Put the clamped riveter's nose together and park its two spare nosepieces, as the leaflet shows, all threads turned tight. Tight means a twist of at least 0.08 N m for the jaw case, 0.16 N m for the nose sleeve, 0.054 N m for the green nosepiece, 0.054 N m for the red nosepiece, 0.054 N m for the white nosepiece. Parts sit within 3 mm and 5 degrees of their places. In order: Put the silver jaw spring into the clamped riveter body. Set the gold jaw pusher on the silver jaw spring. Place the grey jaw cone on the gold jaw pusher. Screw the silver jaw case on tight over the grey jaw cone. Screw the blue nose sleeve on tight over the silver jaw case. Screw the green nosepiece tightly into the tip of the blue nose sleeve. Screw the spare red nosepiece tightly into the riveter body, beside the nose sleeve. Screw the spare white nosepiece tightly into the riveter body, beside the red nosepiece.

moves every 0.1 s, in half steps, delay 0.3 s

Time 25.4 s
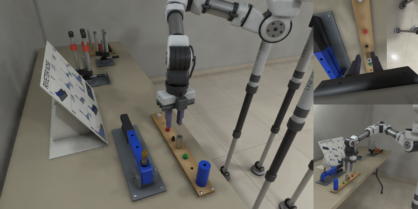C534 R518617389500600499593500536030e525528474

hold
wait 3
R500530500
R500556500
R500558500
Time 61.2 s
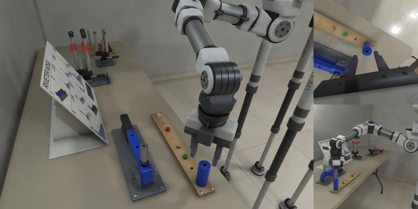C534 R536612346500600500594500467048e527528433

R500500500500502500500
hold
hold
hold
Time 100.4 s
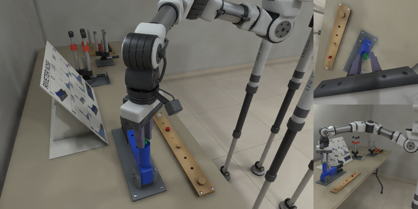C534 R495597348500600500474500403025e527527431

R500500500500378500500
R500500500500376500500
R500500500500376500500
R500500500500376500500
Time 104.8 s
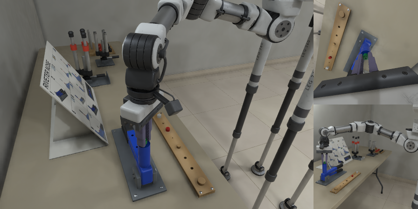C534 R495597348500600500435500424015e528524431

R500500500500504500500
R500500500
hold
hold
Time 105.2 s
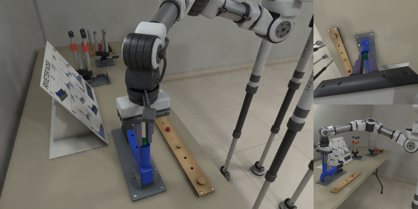C534 R495597348500600500409500460025e529522430

hold
R498500500500450500500
R500500500500402500500
R500500500500378500500
R500500500500376500500
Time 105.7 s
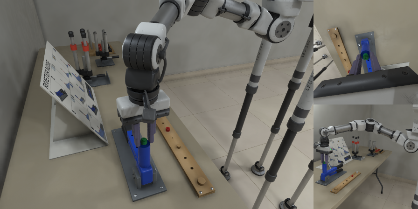C534 R495597348500600500410500457025e529523430

R498500500500376500500
R500500500500376500500
R502500500500376500500
R500500500500376500500
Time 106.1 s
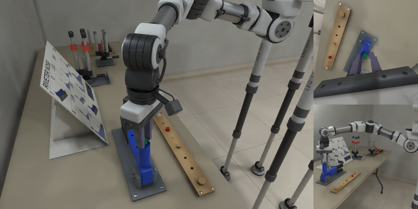C534 R495597348500600500485500401025e527526431

R500502500500378500500
R500502500500378500500
R500500500500376500500
R500500500500376500500
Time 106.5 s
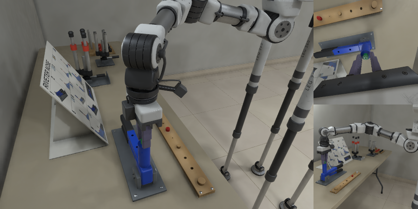C534 R495597348501600500567500426025e526530432

R500500500500376500500
R500500500500376500500
R500500500500376500500
R500500500500376500500
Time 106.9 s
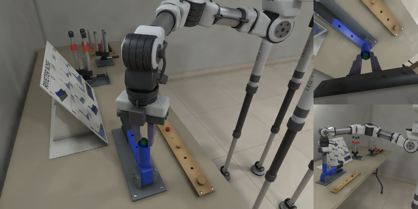C534 R495597348500600500600500494025e526533432

R500500500498376500500
R500500500498376500500
R500500500500376500500
R500500500500376500500
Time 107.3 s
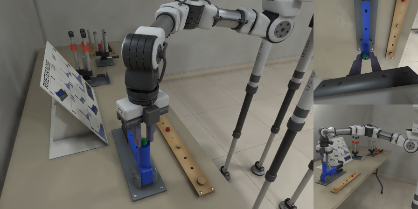C534 R495597347500600500567500574025e525535433

R500500500500376500500
R500500500500384500483
R500500498500426500500
R500500500500472500500
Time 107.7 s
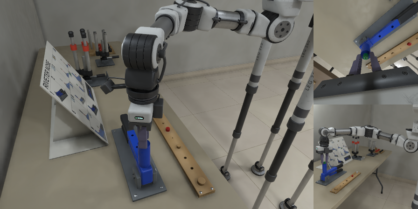C534 R495597348500600500474500597025e525537433

hold
hold
hold
R500500500500508500500
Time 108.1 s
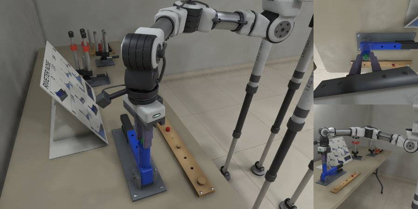C534 R495597348501600500444501583015e525537433

R500500500500548500500
R500500500500594500500
R500500500500618500500
R500502500500624500500
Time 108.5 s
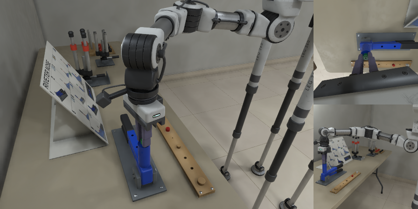C534 R495597348501600500449501586015e525537433

R500502500500624500500
R500502500500624500500
R500502500500624500500e502484498
R500502500500624500500
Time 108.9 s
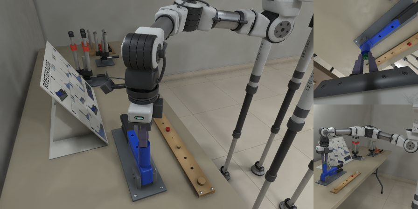C534 R495597348500600500540500592015e525536433

R500502500500624500500
R500502500500624498500
R500502500500624498500
R500502500500624500500
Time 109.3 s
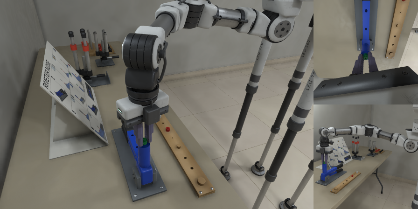C534 R495597348500600500593500538015e526533433

R500502500500624500500
R500502500500624500500
R500502500500624500500
R500500500500624500500
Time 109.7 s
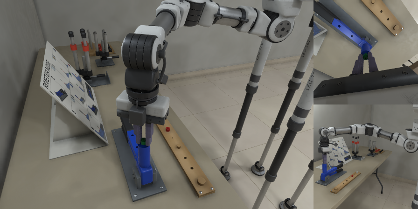C534 R495597348500600500582500442015e526530432

R500502500500624500500
R500502500500624500500
R500502500500622500500
R500502500500622500500
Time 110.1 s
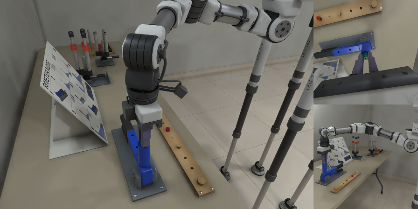C534 R495597348500600500506500400015e527528432

R500502500500624500500e509478493
R500502500500616500510
R500500500500576500500
hold
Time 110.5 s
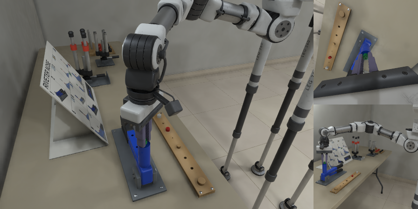C534 R495597348500600500435500424015e528524431

hold
hold
hold
R498500500500454500500
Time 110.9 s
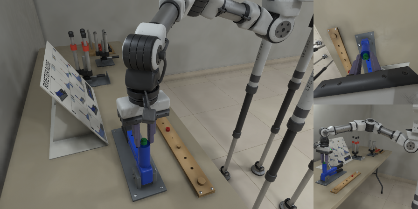C534 R495597348500600500409500460025e529522430

R498500500500408500500
R500502502500386500500
R500502500500384500500
R500500500500382500500
R500500500500382500500
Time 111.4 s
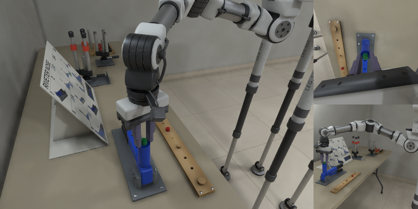C534 R495597348500600500433500426025e528525431

R500500500500384500500
R500500500500384500500
R500500500500384500500
R500500500500384500500
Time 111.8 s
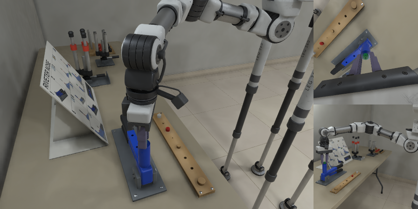C534 R495597348500600500510500401025e527528432

R500500500500384500500
R500502500500384500500
R500500500500384500500
R500500500500384500500
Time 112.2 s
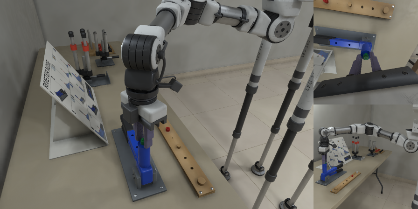C534 R495597348500600500581500441025e526531432

R500500500500382500500
R500500500500382500500
R500500500500384500500
R500500500500384500500
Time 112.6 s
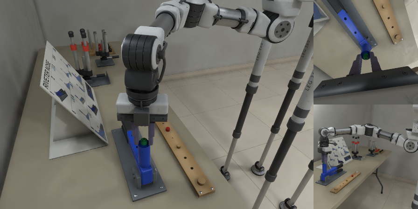C534 R495597348500600500595500531025e526533432

R500500500500384500500
R500500500500384500500
R500500500500384500500
R500500500500384500500
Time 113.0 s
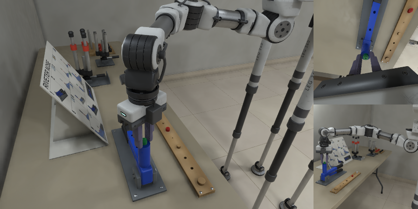C534 R495597348500600500550500586025e525535433

R500500500500382500500
R500500500500390500483
R500500500500430500500
hold
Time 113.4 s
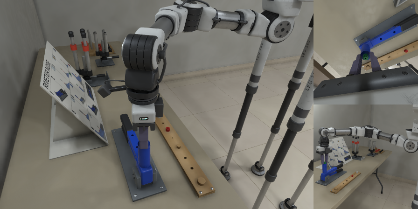C534 R495597348500600500470500595025e525537433

R500500500500496500500
hold
hold
R500500500500508500500
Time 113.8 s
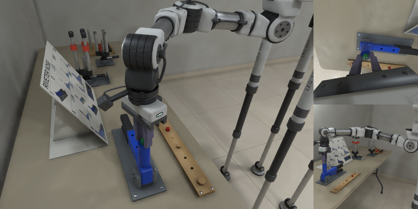C534 R495597347500600500434500575015e525538433

R500500500500546500500
R500502500500588500500
R500502500500612500500
R500502500500616500500
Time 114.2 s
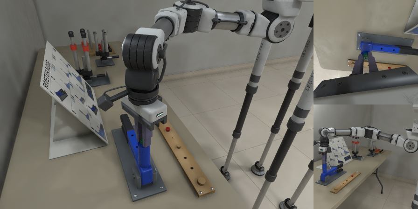C534 R495597347500600500444500583015e525537433

R500502500500616500500
R500502500500616500500
R500502500500616500500
R500502500500616500500
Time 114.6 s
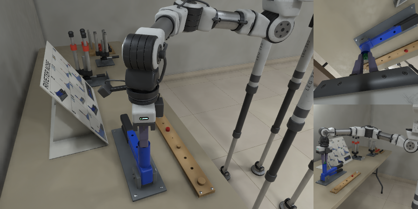C534 R495597348500600500511500599015e525536433

R500502500500618500500e504484503
R500502500498618500500
R500502500500616500500
R500502500500616500500
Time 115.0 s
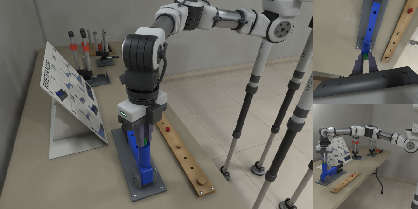C534 R495597348500600500587500549015e525534433

R500502500500616500500
R500502500500616500500
R500500500500616500500
R500500500500618500500
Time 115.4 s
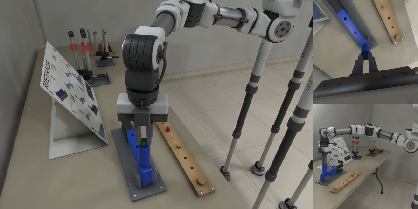C534 R495597348500600500598500479015e526531433

R500500500500618500500
R500500500500616500500
R500500500500616500500
R500500500500616500500
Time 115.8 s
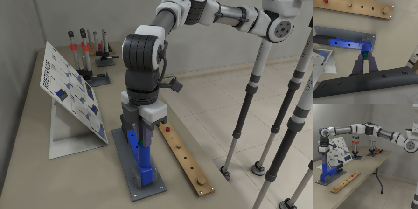C534 R495597348500600500549500413015e527529432

R500500500500616500500
R498500500500616500500
R500500500500618500500
R500500500500610500510
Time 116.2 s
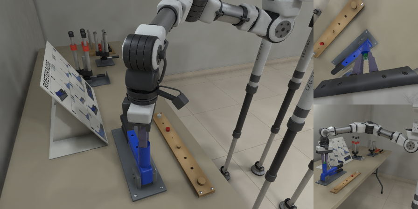C534 R495597348500600500469500405015e527526431

R500500500500572500500
hold
hold
hold
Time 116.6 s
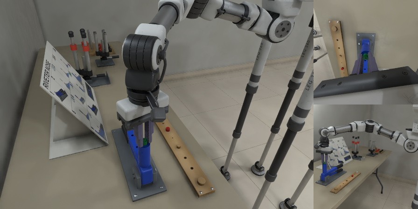C534 R495597348500600500411500455015e528524430

hold
R500486500500480500500
R500470500500458500500
R503456507500438500500
R507458519500426500507
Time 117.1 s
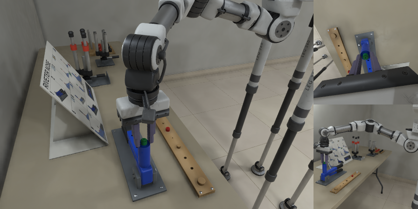C534 R495596348500600500411500455025e528523431

R515482545500420500500
R523510572500418500500
R529534589500418498500
R532544594500418498500
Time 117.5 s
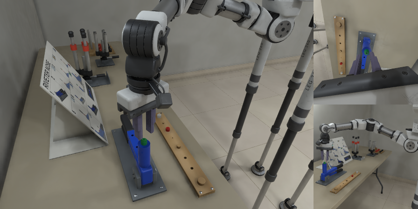C534 R497589352500600500443500418025e528520436

R532552592500418500500
R533554590500418500500
R531558590500418500500
R529562587500418498500
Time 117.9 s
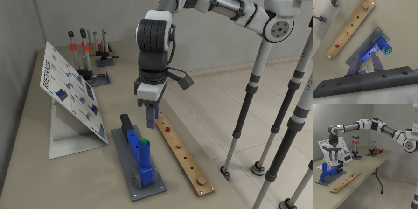C534 R503597371500600500499500400032e525521457

R529566585502418500500
R528568581502418500500
R525572573500418500500
R521574564500420498500
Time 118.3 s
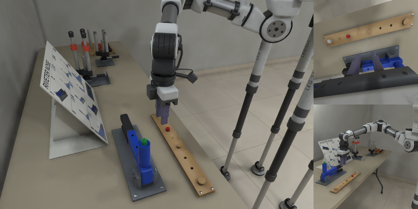C534 R509608387500600499549499413032e526526475

R514562541500432498500
R509544522500448500500
R503522507500470500500
hold
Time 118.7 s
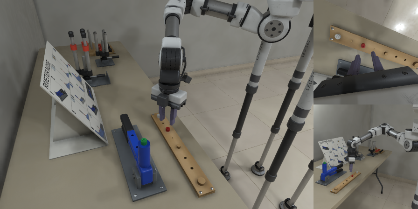C534 R514624402501600500591499458032e527533486

R500500500500498500500
hold
hold
hold
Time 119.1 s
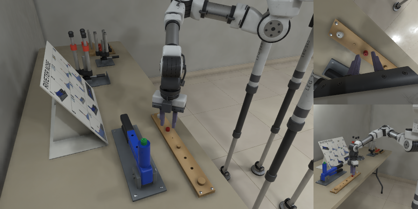C534 R514627403501600500596499471032e527535486

hold
R500510500
R500520500
R500524500
R500520500
R500514500
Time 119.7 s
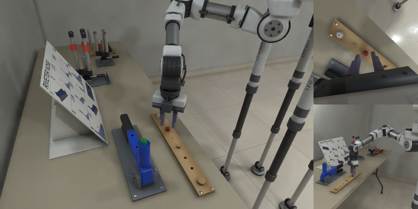C534 R514629403501600499596499471032e527536486

R500508500
hold
hold
R500500500500500500476
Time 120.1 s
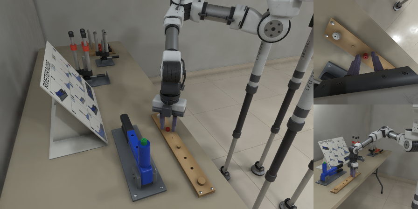C534 R515632403501600499596499471032e526538486

hold
hold
hold
hold
hold
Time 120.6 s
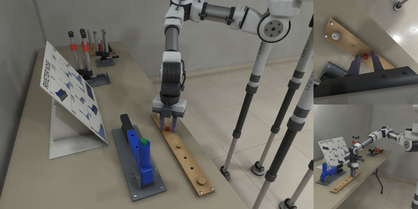C534 R515633403501600499596499471016e526538486

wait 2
R500486500500474500500
R498472498500444500500
R488458484500418500500
R477450464500402500500
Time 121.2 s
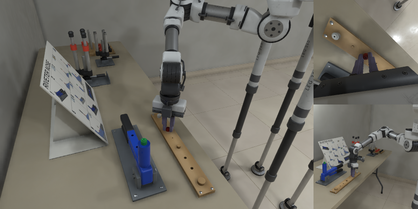C534 R515632403501600499596499473015e527537486

R464444444500394500500
R456442431500392500500
R451444424500392500500
R450446419500390502500
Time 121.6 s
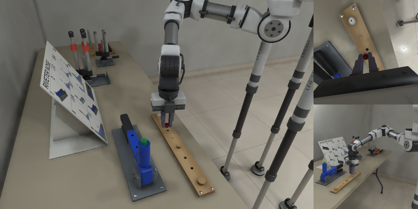C534 R510622396501600500591499542015e526534481

R448452417500390502500
R446458417500390502500
R446472419500390500500
R449488423500394500500
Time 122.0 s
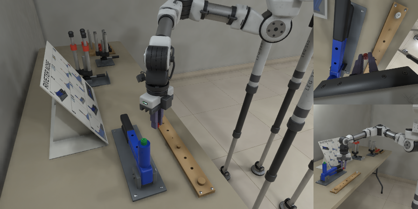C534 R501612382500600500544500590015e523534466

R466508446500408502500
R482522473500428502500
R493518493500458502500
hold
